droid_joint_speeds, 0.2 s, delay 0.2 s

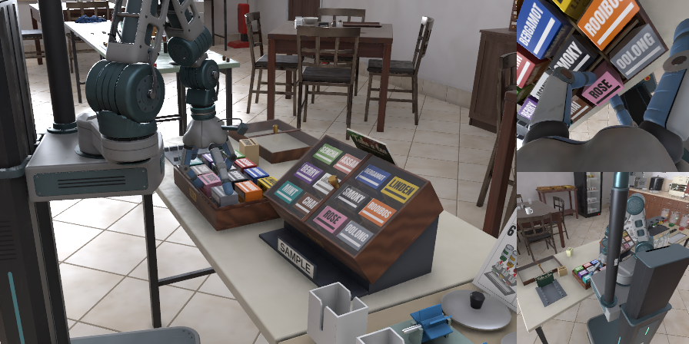R joints 72 -122 15 144 2 18 -145, 285 31 85, 7 2 -100, -96 -26 -7, 39, tips 0 -29 158, 124 0 137, 0 29 158, -126 0 136. Torso joints 583. Base. Camera 173 -1215 594, 17 91 -37, 98 -18 1

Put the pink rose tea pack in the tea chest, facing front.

[0.00, 0.00, 0.01, 0.00, 0.00, 0.00, 0.00, 0.85, 0.000, 0.000, 0.000, 0.000, 0.000, 0.000, 0.000, 0.000, 0.000, 0.000, 0.000, 0.000, 0.000, 0.000, 0.000, 0.00]
